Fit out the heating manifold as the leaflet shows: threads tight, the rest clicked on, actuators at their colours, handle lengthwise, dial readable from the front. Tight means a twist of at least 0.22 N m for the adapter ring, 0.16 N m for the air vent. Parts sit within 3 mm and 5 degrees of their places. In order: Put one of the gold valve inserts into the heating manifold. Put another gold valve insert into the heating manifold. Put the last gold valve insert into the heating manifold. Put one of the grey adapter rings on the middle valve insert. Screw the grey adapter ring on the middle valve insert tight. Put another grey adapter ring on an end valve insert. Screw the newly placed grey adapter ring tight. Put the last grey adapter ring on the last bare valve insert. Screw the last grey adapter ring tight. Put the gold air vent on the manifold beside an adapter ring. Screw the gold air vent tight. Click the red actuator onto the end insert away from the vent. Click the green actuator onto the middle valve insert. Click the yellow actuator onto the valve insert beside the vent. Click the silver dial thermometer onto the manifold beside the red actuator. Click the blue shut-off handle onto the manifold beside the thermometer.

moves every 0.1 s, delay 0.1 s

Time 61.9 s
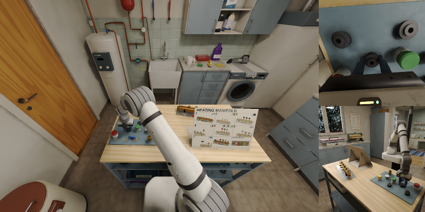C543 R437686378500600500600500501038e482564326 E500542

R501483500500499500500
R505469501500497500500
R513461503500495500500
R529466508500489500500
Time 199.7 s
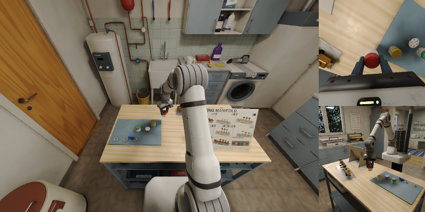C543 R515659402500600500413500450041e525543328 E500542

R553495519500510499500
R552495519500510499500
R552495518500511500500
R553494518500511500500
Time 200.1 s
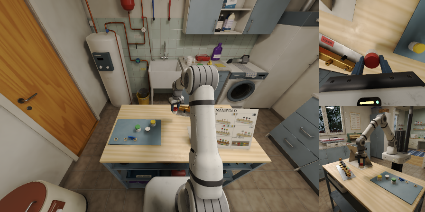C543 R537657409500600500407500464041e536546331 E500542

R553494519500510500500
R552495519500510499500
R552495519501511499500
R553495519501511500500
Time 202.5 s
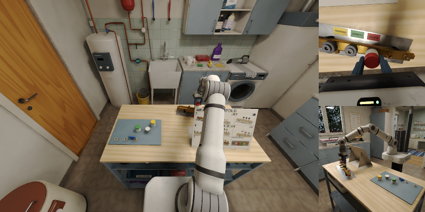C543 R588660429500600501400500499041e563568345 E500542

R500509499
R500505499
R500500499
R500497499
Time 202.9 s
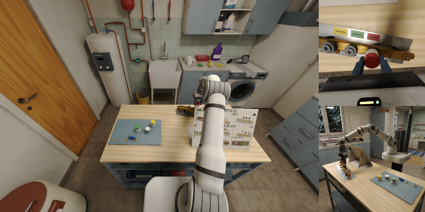C543 R588660428500600501400500499041e563568344 E500542

R500496499
hold
hold
R500496499500500500511
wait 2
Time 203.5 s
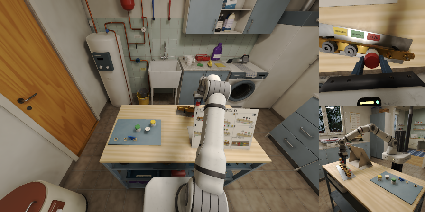C543 R588660428500600501400500499041e563567344 E500542

hold
R499498500
R499491500
R497479498500499500500
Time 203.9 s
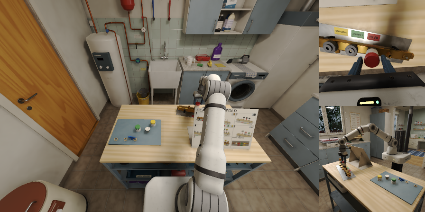C543 R588659428500600500400500499052e563567344 E500542

R494467497
R482469492500497500500
R465483487500493500500
R453497482499491500506
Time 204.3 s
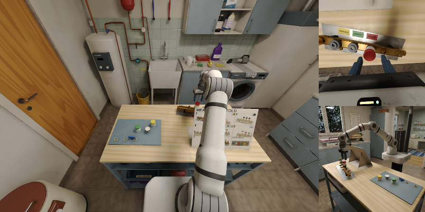C543 R584648426500600501400500497052e560560340 E500542

R449505481499490500500
R450508481500490500500
R450509481500490500500
R449509481500490501500
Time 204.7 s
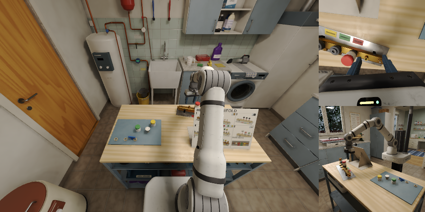C543 R564649419501600500401501483058e550551335 E500542

R449510481500490501500
R450509481500491500500
R449509481500491500500
R449509482500490500500
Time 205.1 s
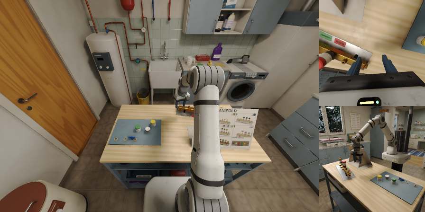C543 R542653411500600501405501469058e540545331 E500542

R450510481499490501500
R450509481499490501500
R449509481500491500500
R449509481500491500500
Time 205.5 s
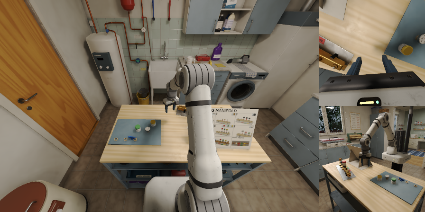C543 R521657404500600500410500456058e530543328 E500542

R449509481500490500500
R450509481500490501500
R450509481500490501500
R450510481500490500500
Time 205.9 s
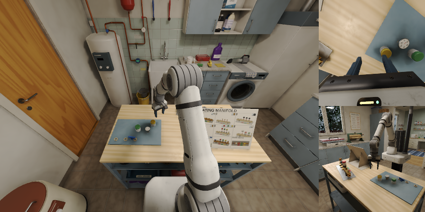C543 R499661396500600500418501443058e519543326 E500542

R449510481500491500500
R449509481500491501500
R449508481500490501500
R452510482500490500500
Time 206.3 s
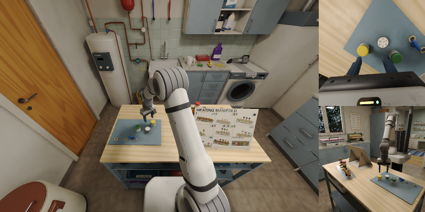C543 R478665388500600501426501432058e508545324 E500542

R456511484499492500500
R466511488499494501500
R479511492500496501500
R490509496
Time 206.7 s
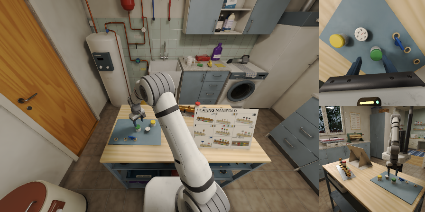C543 R460669382501600500435500424058e498549323 E500542

R497504498500499500500
R500501500
hold
hold
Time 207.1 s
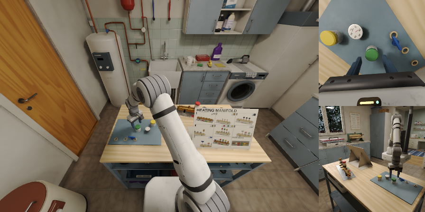C543 R457672381500600500437500423058e496550323 E500542

R501503500
R502508499
R501515499
R500519500
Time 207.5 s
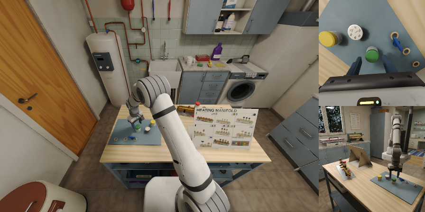C543 R457674381500600500437500423058e495551324 E500542

R500517500
R500511500
R501505499
R500502499
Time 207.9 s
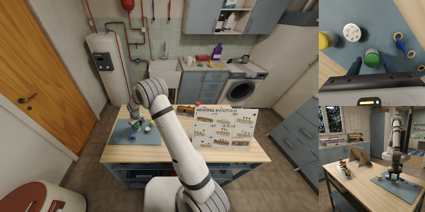C543 R457680380500600500437500423058e494555326 E500542

hold
R500500500500500500460
R500500500500500500460
R500500500500500500460
R500499500500500500460
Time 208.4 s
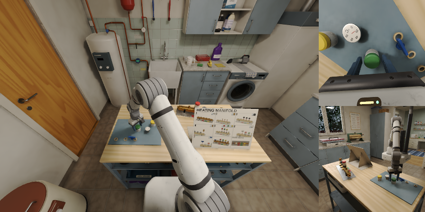C543 R457681380500600500437500423052e494555326 E500542

R500499500500500500460
R500500500500500500490
R500500500500500500490
R500499500500500500490
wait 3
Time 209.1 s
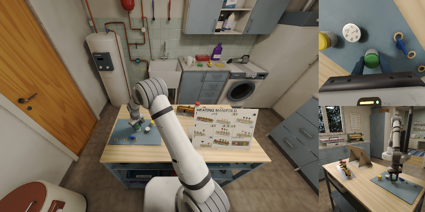C543 R457681380500600500437500423041e494555326 E500542

hold
R500493500
R502485500
R512474503500502500500
R524468506500505500500
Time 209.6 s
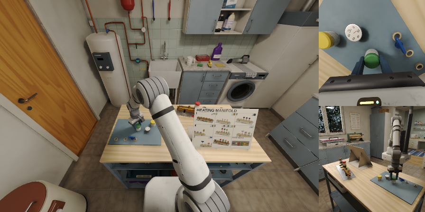C543 R458677381500600500437500423041e495553325 E500542

R537470510500507500500
R546477513500508500500
R551483516500509500500
R553487516500510500500
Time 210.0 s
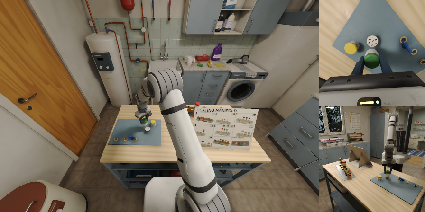C543 R472666384500600500430500429041e505545323 E500542

R554489516500510499500
R553490516500510499500
R553490516500510500500
R553490516500510500500
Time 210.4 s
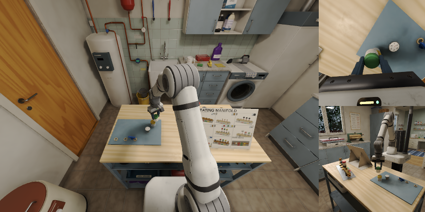C543 R497661392500600500419500441041e517542324 E500542

R554489516500510499500
R553489516500510499500
R553490516500510500500
R553490515500510500500
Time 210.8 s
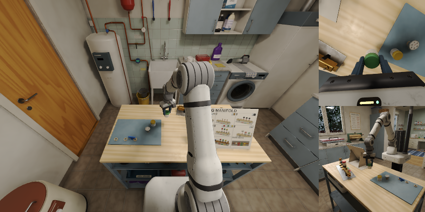C543 R520656398500600500411500454041e528540325 E500542

R554490516500510499500
R553490516500510499500
R553490516500510500500
R553489516500510500500
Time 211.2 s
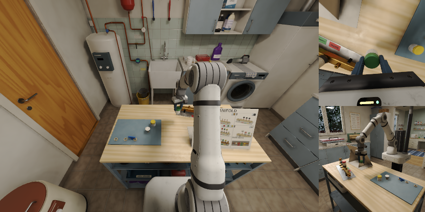C543 R542652405500600500405500467041e539542327 E500542

R553489516501510499500
R553490516501510499500
R553490515500510500500
R554489515500510500500
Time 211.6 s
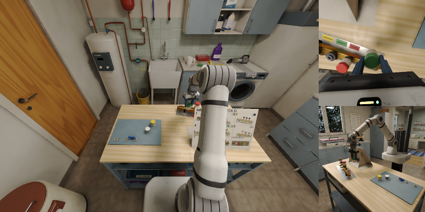C543 R565648412500600500402500482041e549545329 E500542

R554489516500510499500
R553491516500510499500
R553496516500510500500
R552503516500509500500
